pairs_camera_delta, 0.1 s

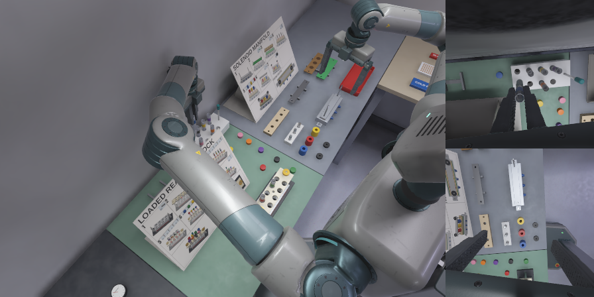R 418 -248 1060, 1 53 85, 66 63 -41, 128. L -114 -113 1121, 1 53 85, 53 -73 44, 16. Base. Camera 1095, -1 -53 -85

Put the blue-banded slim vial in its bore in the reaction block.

R: position x=+0 y=+0 z=+0 | L: position x=+66 y=+8 z=-16 rotation rx=-0.2 ry=-5.1 rz=-8.1 grip=-16 | base forward=+0 left=+0 turn_left=+0.0
